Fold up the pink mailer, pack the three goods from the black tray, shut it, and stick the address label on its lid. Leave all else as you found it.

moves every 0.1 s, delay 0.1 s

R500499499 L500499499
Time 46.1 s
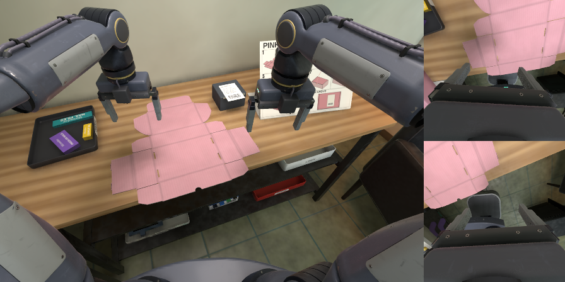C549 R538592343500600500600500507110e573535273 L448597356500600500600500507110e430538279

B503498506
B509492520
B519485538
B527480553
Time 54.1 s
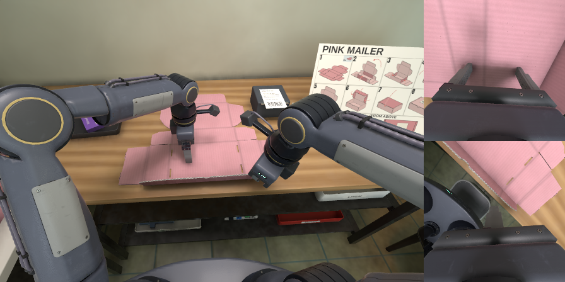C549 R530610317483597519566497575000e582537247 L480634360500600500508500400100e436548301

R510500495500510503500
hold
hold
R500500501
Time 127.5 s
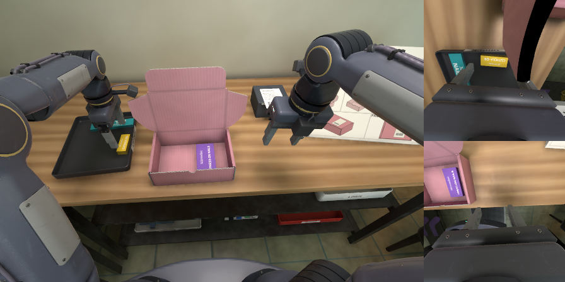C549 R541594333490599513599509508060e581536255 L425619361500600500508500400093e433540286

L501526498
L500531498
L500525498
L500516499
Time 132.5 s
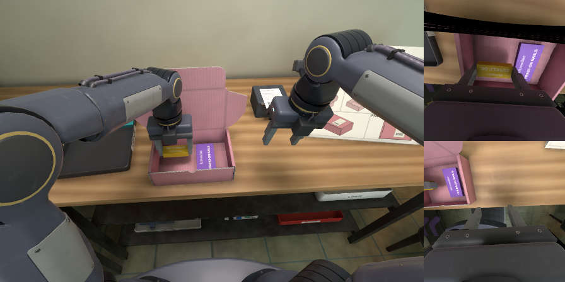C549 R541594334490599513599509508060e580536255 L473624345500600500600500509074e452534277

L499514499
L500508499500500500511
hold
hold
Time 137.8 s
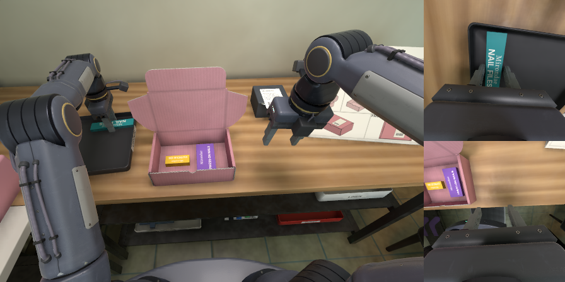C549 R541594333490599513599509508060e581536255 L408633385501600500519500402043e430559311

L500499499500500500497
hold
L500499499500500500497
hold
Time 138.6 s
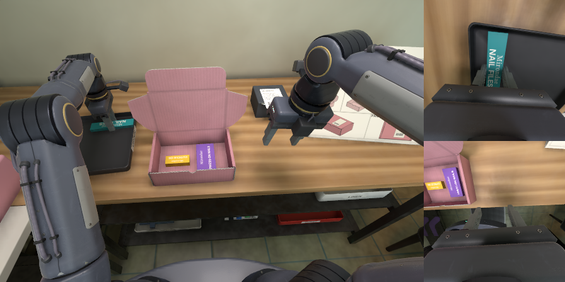C549 R541594333490599513599509508060e581536255 L408633385500600500519500402034e430560311

L500474499
L500470499
L500482499
hold
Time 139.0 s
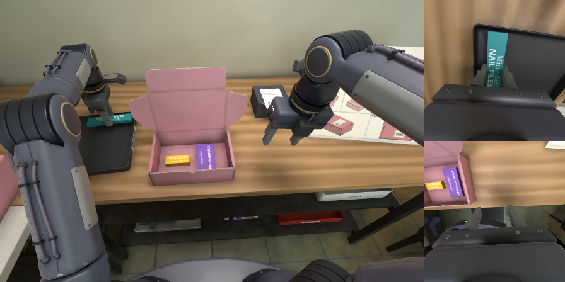C549 R541594333490599513599509508060e581536255 L408625385500600500519500402034e430558310

hold
hold
L501474494
L501451486
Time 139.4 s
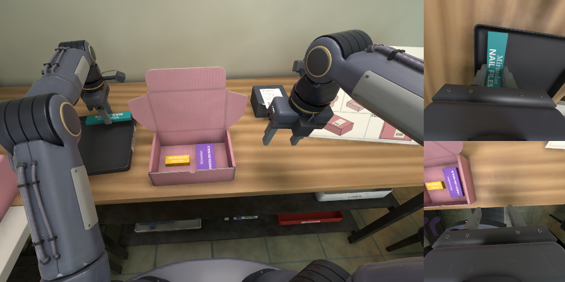C549 R541594333490599513599509508060e581536255 L408624385500600499519499402034e430558310

L503450467501501500500e504469468
L504470448500502500500
L506484437500503499500
L510489436
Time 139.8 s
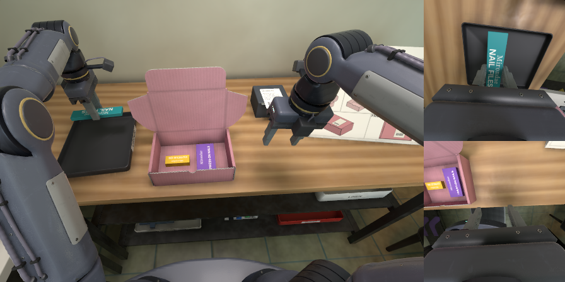C549 R541594333490599513599509508060e581536255 L409607370500600500517500402034e431547297

L523492441499502500500
L537495447499502500500
L549497457499503500500
L555499465
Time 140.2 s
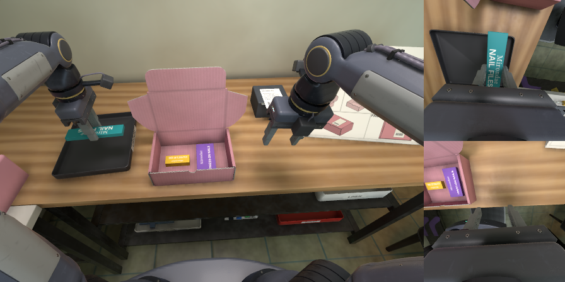C549 R541594334490599513599509508060e581536255 L421604347500600500514500401034e429535272

L561499476500502500500
L565499485500502500500
L565499495499503500500
L566500503
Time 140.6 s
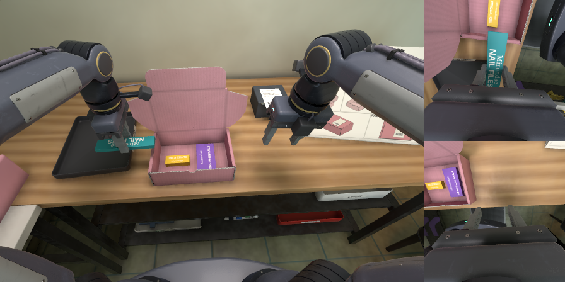C549 R541594334490599513599509508060e580536255 L446604338500600500511500401034e429533262

L567499508500502500500e529499522
L566501508e532500522
L561509507e532502522
L555521506e531504522
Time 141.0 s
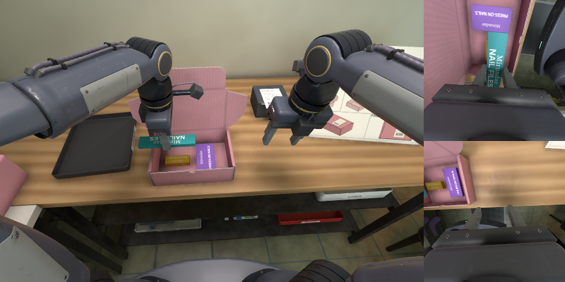C549 R541594334490599513599509508060e580536255 L473605342499600500509500400034e439533271

L534540504e524505520
L514552501e515506517
L501545500e508505513
L499528499
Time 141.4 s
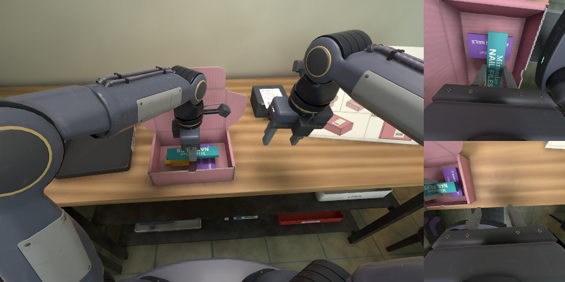C549 R541594334490599513599509508060e580535255 L486622343499600500509500400034e449535279

L499515499
L499508499500500499511
L499503500
hold
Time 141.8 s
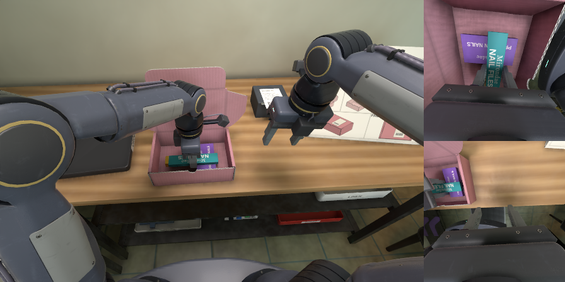C549 R541594334490599513599509508060e580536255 L486628343500600500509500400034e451536282

hold
L499497499
L499485499
L499470499
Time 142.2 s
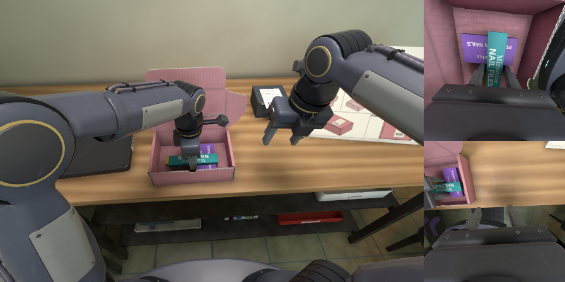C549 R541594334490599513599509508060e580536255 L485628343500600500509500400045e450536282

L499454499
L494448498500500500497
L477456496
L459472494
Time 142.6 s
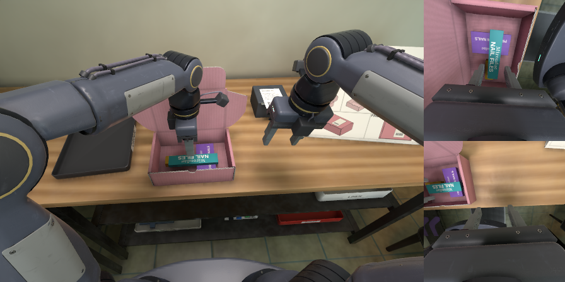C549 R541594334490599513599509508060e580536255 L484609343501600500509500400044e447534277

L446487492500499500497
L442495492500498501500
L441499491500497501497
L441500491
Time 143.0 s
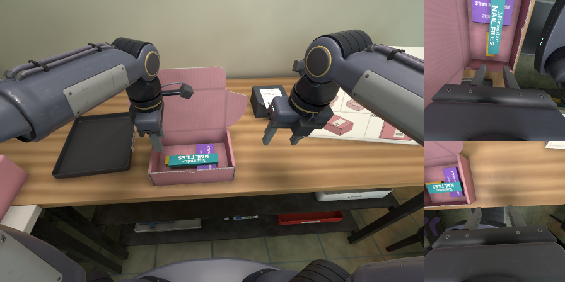C549 R541594334490599513599509508060e581536255 L462604340500600500510500401036e436533269

L440503491500498500500
L442508491500498500500
L444516492500498500500
L447523492500498500500
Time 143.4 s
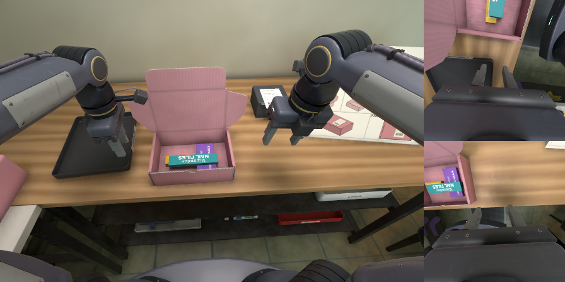C549 R541594334490599513599509508060e581536255 L438607336501600500514500401036e427533261

L448528492500498501497
L454527493
L470518495500499501497
L488506498500500500497
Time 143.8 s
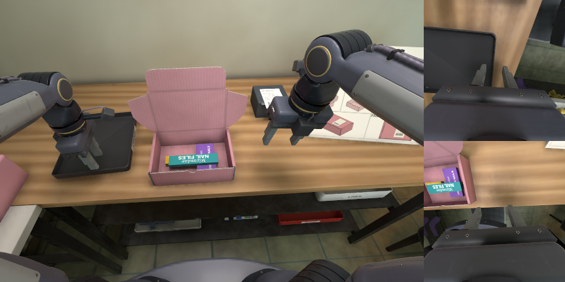C549 R541594334490599513599509508060e581536255 L417618333500600500516500401036e424534259

hold
hold
hold
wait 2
L510514501
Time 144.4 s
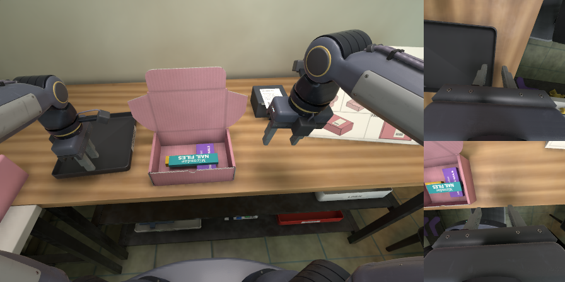C549 R541594334490599513599509508060e581536255 L416618333500600500516500401033e424534260

L518528502e509499514
L515533502
L506528500501500500467
L500518499
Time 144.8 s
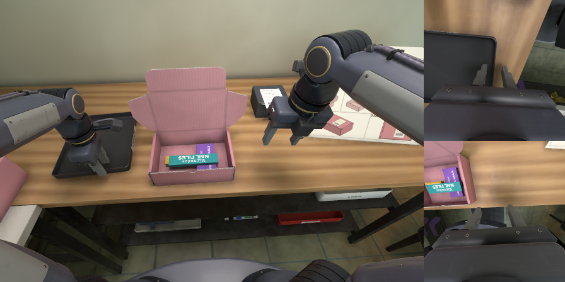C549 R541594334490599513599509508060e580536255 L421627334500600500515500401033e427534265

hold
L500499499500500500500
L500499499
hold
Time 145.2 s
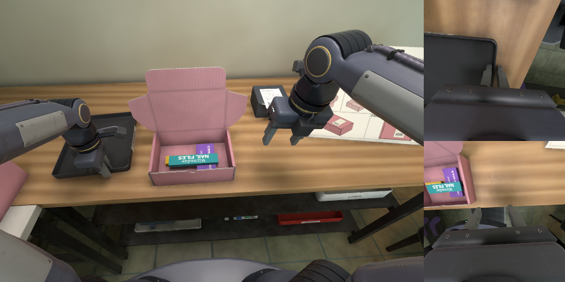C549 R541594334490599513599509508060e581536255 L421632334500600500516500401005e427534267

L500499501
L497499506
L493499513
L488499524
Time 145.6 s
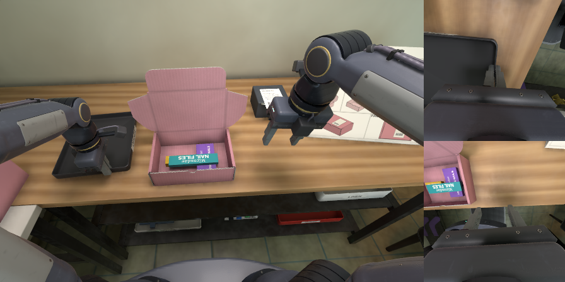C549 R541594334490599513599509508060e581536255 L421632335500600500516500401003e427535268

L484499533
L481500538
L480500539
L480499538
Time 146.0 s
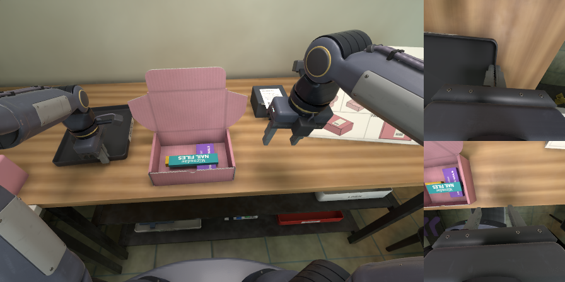C549 R541594334490599513599509508060e581536255 L415632348501600500515500401003e429538280

L481500538
L481499538
L482500537
L486499529
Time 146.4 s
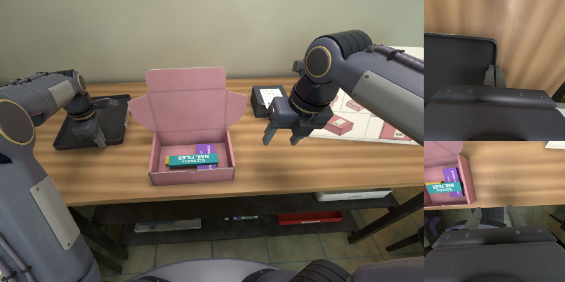C549 R541594334490599513599509508060e581536255 L406632364501600499515499401003e428546294

L490499519500500501523
L495499510
hold
hold
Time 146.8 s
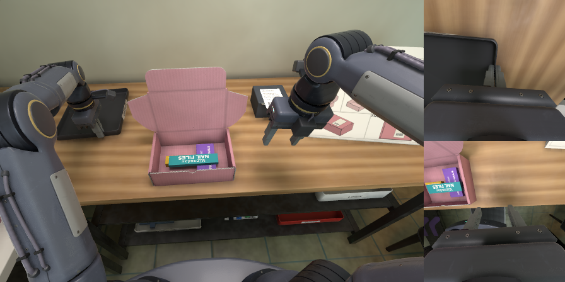C549 R541594333490599513599509508060e581536255 L402632373500600499515499401003e427552302

hold
hold
L500497499
L500485499
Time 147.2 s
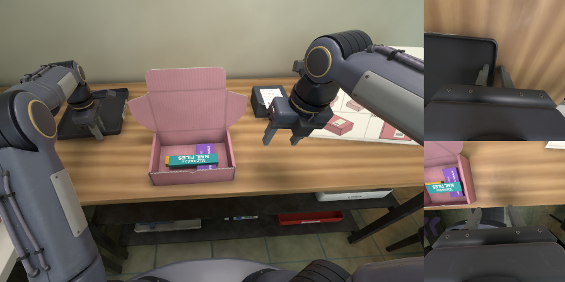C549 R541594333490599513599509508060e581536255 L402632373500600500515500401026e427552302

L500470498501500499540
L501457492501500497540
L501450483501501495540e499487481
L503456468501501492540e496481469
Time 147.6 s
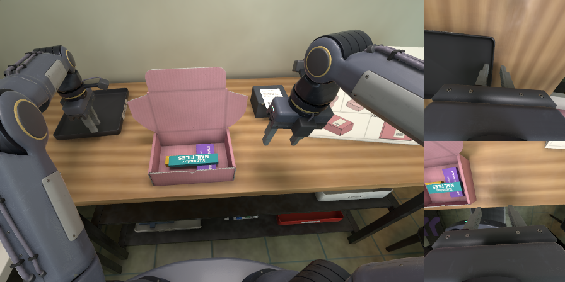C549 R541594333490599513599509508060e581536255 L402619371503600501515500401026e427549299

L506466454501502490540
L515477450500502489540
L527483453500502489534
L541490462501501490500
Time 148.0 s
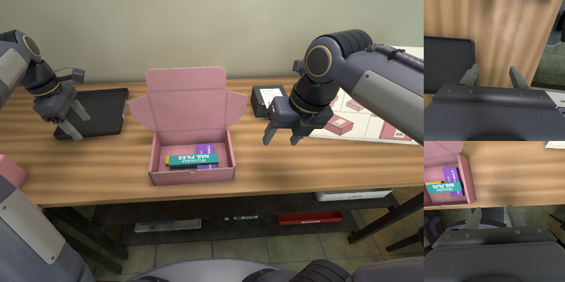C549 R541594333490599513599509508060e581536255 L407606354516599502513500401077e425540282

R499498501498503501476 L550496469501501490500
R492491513488515508500 L554499475501502489500
R484482526477528517500 L556501477501502489500
R479478534471535522500 L557506483501502489500
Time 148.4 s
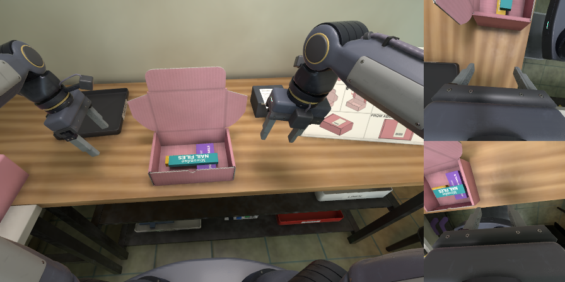C549 R538592337484599504598516493060e578535259 L427604342531595504511500401090e423535266

R479477534470536523500 L558512490500502490500
R479477533471536523500 L556517499500501492500
R479476534470537523500 L552522504500500495500
R479476534470538523500 L533520504501500497500
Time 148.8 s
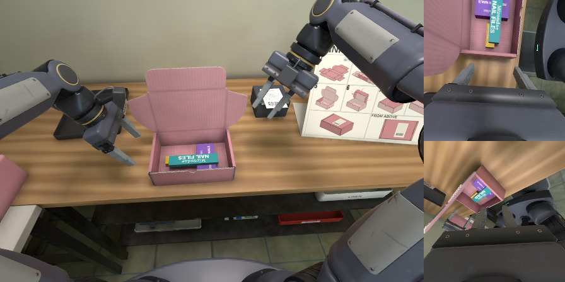C549 R530583351450585481573529437036e569536282 L450610339542591504509500400090e424535261

R478477533470537523500 L512517502
R478476532471537523500 L500515500
R480477531472535522500 L499515499500500500500
R488485520482522514500 L499511498
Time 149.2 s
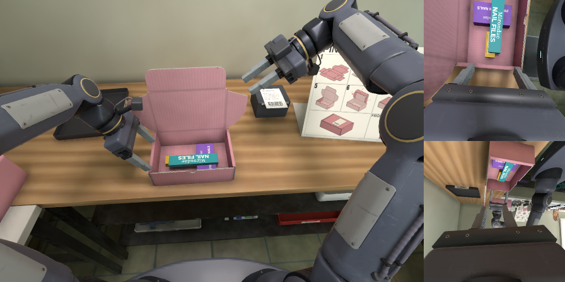C549 R521573365418556486522508403036e568541295 L456616340544590504509500400090e425535265

R495495508493509506500
L499512498
hold
hold
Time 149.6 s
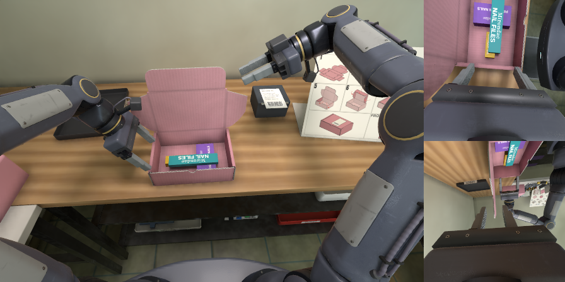C549 R518571369412547492508498400036e568542296 L456616341545589504509500400090e425535266

hold
R499498499
hold
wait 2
R478504498 L499510499
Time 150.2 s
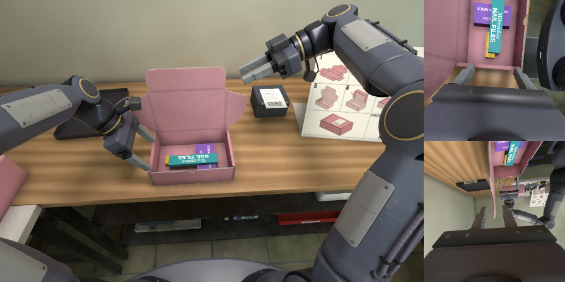C549 R518571369412547492509498400036e568542296 L456616340546589504509500400090e425535266

R459509497500500500485
R452511496 L499509499
R463509497500500499473
R478505497
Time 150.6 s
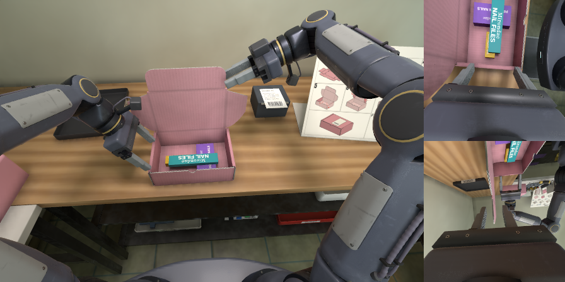C549 R506574368412547491509498400036e565541295 L456616340545589504509500400090e425535266

R491502498503500500500
R498500497516500502500
R499500495530500503500
R500501493543500503500
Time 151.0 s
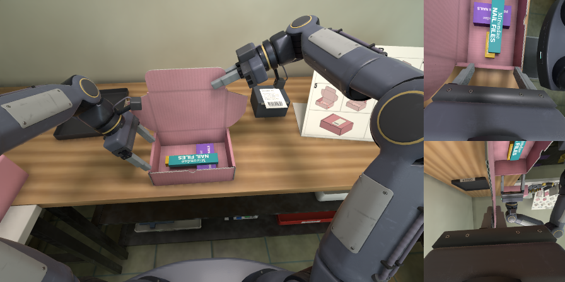C549 R499576367412547495509507401007e565539293 L456616340545589504509500400090e425535265

R501502493550500504500
R501504494548500503500
R500505496545501503500
R500506498542501503500
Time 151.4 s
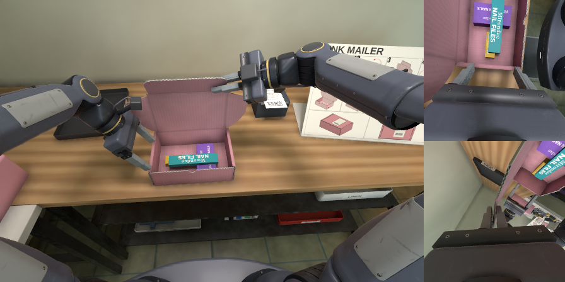C549 R500576364409535522507566425009e572536278 L456616341545589504509500400090e425535266

R500507499540501503500
R500507499540500503500
R500507500539500503500
R500507501541500503500
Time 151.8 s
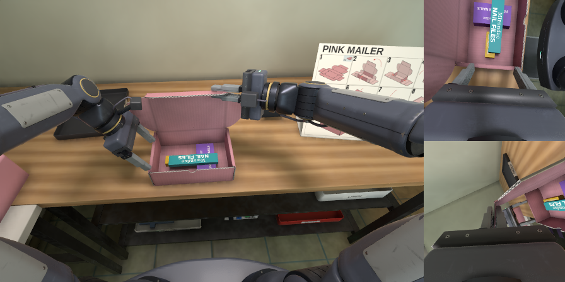C549 R500578363408513537503596474008e575536275 L456616341545589504509500400090e425535266

R500507502541500503500
R500506502538500503500
R500505503532500503500e502513533
R500503502520500503500
